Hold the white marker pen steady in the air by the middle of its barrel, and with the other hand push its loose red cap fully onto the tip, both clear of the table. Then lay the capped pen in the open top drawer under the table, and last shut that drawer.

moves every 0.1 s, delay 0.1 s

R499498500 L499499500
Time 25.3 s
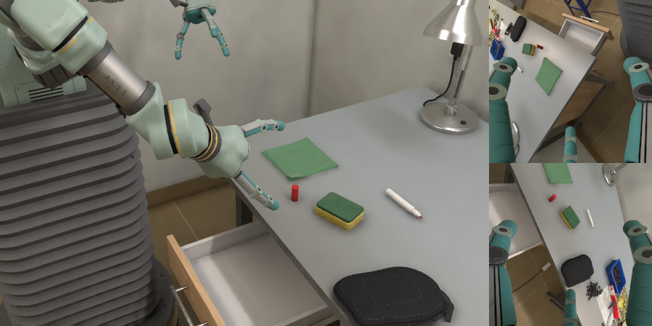C535 R505638448553566554584466458142t500418647i571541647m429541647e425548420 L474647600520568429404528499142t500582647i571459647m429459647e399625667

R499501501 L499501500
R499507501e502509500 L499507500e501509499
R498515501e501517500 L498516501e501517500
R498524500e501526500 L498525501e500526500
R498530500e502531498 L498530501e500530499
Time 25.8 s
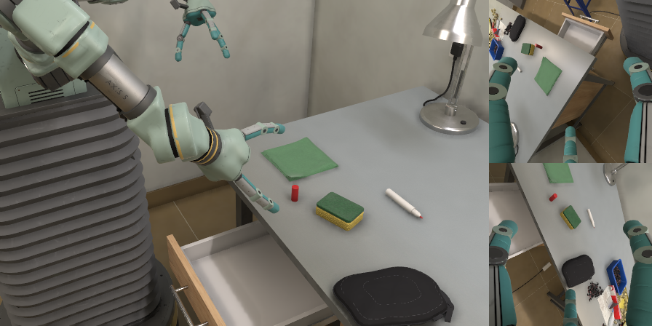C535 R505642448553566554584467458142t500418647i571541647m429541647e426553420 L474650600520568429404527500142t500582647i571459647m429459647e399629667

R499530500e503531498 L499530500e500530499
R499526500e502528499 L499527500e501528499
R499524500e502525501 L499524500e501526499
R498524501e502525501 L499524501e501526500
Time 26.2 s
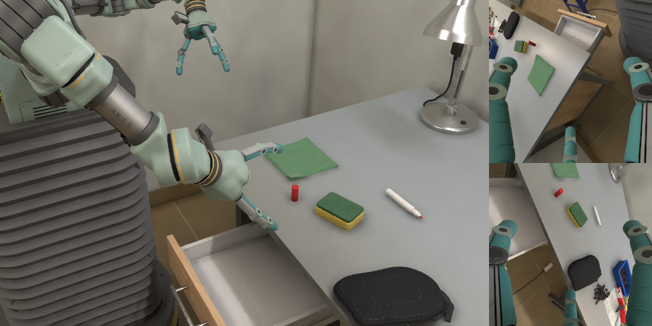C535 R505652448553566554584467458142t500418647i571541647m429541647e426561419 L474660600520568429404527500142t500582647i571459647m429459647e399637667

R498524501e502526501 L498525501e501526500
R498522501e501525501 L499523500e501526500
R499517500e500521504 L499517500e502522500
hold
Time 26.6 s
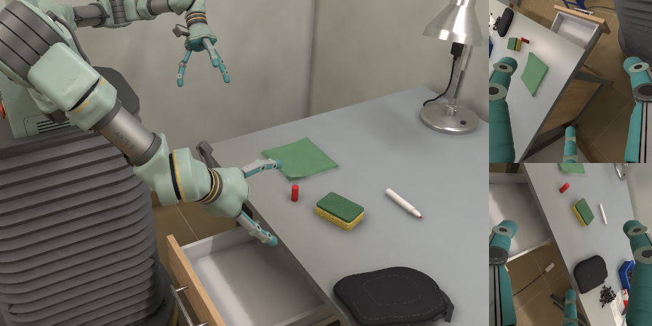C535 R504661448553566554584467458142t500418647i571541647m429541647e426571419 L474670600520568429404527499142t500582647i571459647m429459647e399648667

hold
L498499501
hold
hold
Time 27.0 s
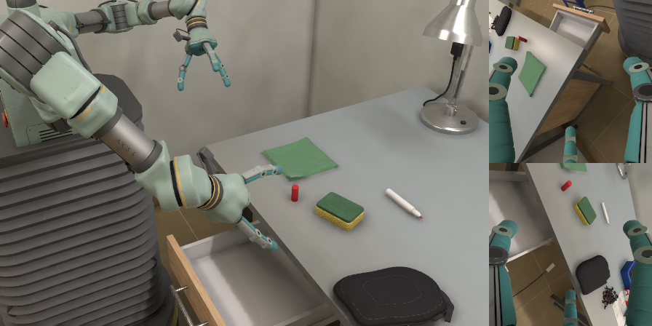C535 R504663448553566554584467458142t500418647i571541647m429541647e426572420 L474671600520568429404528499142t500582647i571459647m429459647e399649667

hold
Lt500498499i498501499m502501499
L499499500t500492503i491505503m509505503
Lt500481506i482511506m518511506
Lt500480506i482511505m518511505
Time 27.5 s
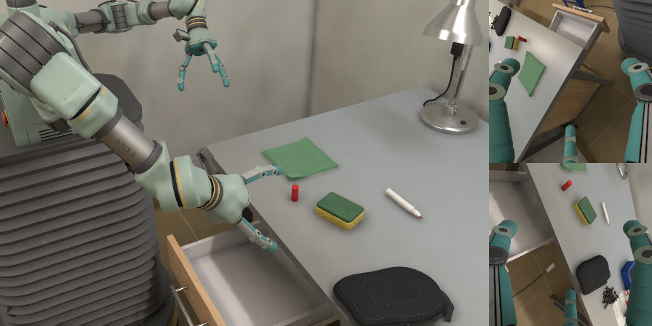C535 R505663448553566554584467458142t500418647i571541647m429541647e426572420 L474671600520568429404527499132t500574649i564463649m436463649e399649667

Lt500486503i481511504m519511504
Lt500493501i481511502m519511502
Lt500495499i481510500m519510500
Lt500494499i481510499m519510499
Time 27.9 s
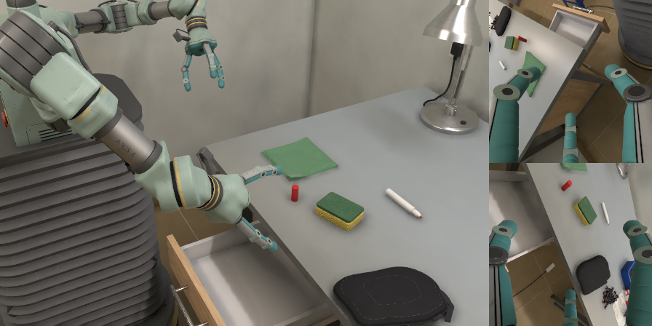C535 R505663448553566554584467458142t500418647i571541647m429541647e426572420 L474671600520568429404527499086t500559652i541477653m459477653e399649667

Lt500493499i482510498m518510498
Lt500490498i485509498m515509498
Lt500489498i486508498m514508498
Lt500489497i487508497m513508497
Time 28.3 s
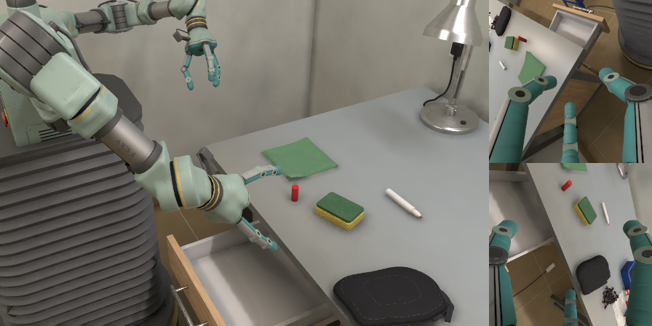C535 R504663448553566554584467458142t500418647i571541647m429541647e426572420 L474671600520568429404528499050t500548650i522487651m478487651e399649667

Lt500490497i487508497m513508497
Lt500493497i489507496m511507496
hold
L498499501
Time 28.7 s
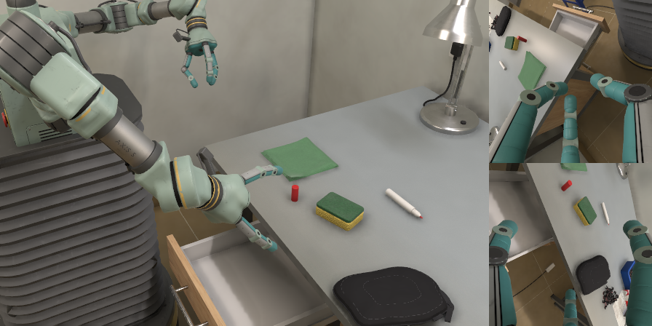C535 R504663448553566554584467458142t500418647i571541647m429541647e426572420 L474671600520568429404528499024t500538647i510495647m490495647e399649667

L497498501i498501500m502501500
hold
hold
hold
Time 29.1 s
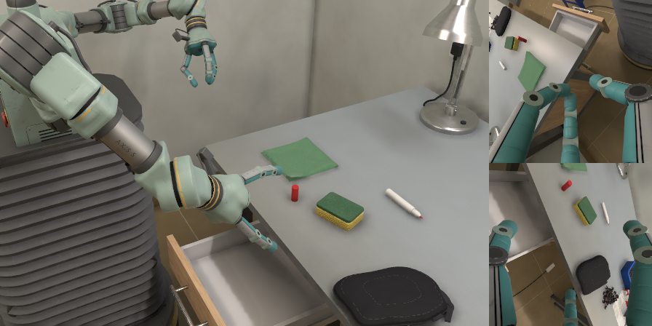C535 R504663448553566554584467458142t500418647i571541647m429541647e426572420 L474671601520568429404527499020t500537647i507496647m493496647e399649667

L499499500
hold
L503499494499498500500
L509498483498495501500
L516498469497491502500
L523498457496488503500
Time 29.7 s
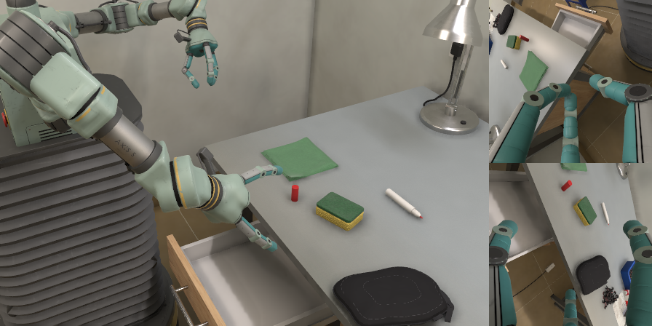C535 R504663448553566554584467458142t500418647i571541647m429541647e426572420 L477671596523567429404526494020t500537647i507496647m493496647e402650666

L527498450495486503500
L529497446495485503500
L529497445495484503500
L530497445495484503500
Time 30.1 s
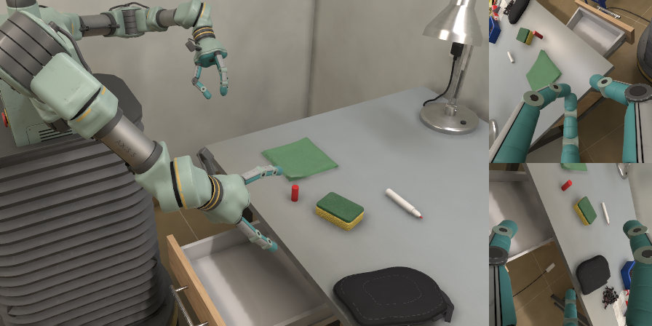C535 R505663448553566554584467458142t500418647i571541647m429541647e426572420 L487670578532564430405521477020t500537647i507496647m493496647e413651658

L530498445494484503500e537505467
L530497445494484502500e537505464
L530497446494484503500e536505461
L530497446495484503500e536502458
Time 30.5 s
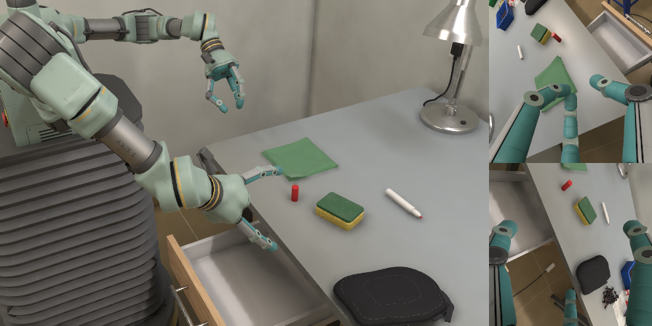C535 R505663448553566554584467458142t500418647i571541647m429541647e425572420 L498670559542561433411516458020t500537647i507496647m493496647e426652647

L530497445495484503500e535502454
L529497445495484503500
L529496445494484503500
L530497445494484503500
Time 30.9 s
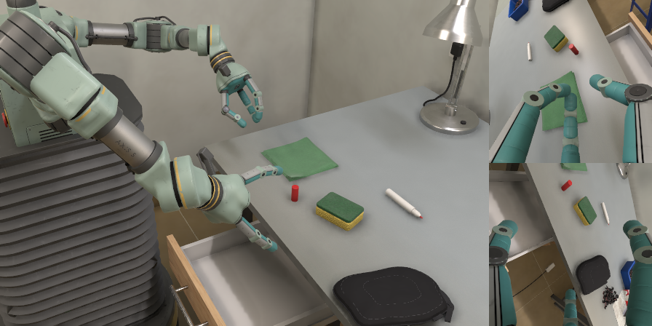C535 R505663448553566554584467458142t500418647i571541647m429541647e425572420 L508669542550560437418510443020t500537647i507496647m493496647e435652635

L530499445494484503500
L530502446495484503500
L528513452496486502500
L525528461497490501500
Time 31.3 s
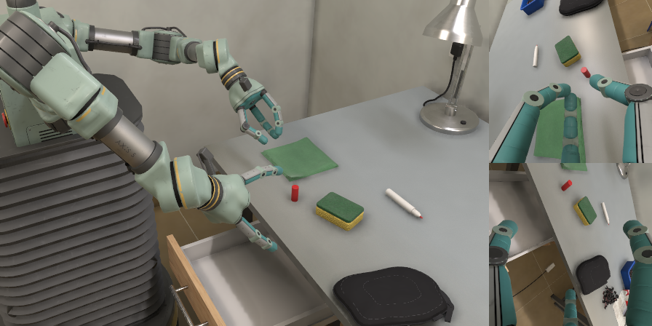C535 R505663448553566554584467458142t500418647i571541647m429541647e425572420 L520670521560558445431502427020t500537647i507496647m493496647e446653610

L520538473
L515540484
L509530492500499500500
L504517497
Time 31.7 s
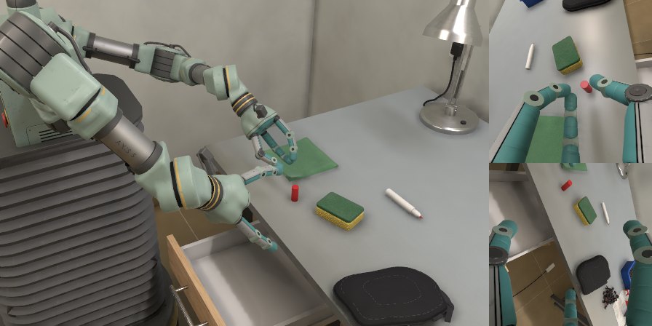C535 R505663448553566554584467458142t500418647i571541647m429541647e425572420 L527683513562557447435500424020t500537647i507496647m493496647e446660598

L500505499
hold
hold
hold
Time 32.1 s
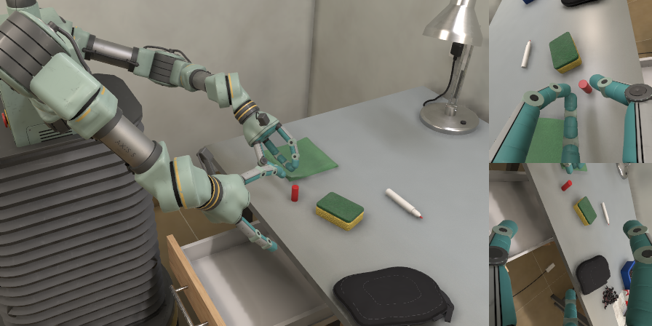C535 R504663448553566554584467458142t500418647i571541647m429541647e425572420 L527685513562557447435500424020t500537647i507496647m493496647e445661597

L502508498
L505517496
L506523494
L506521495499500500500
L505518496
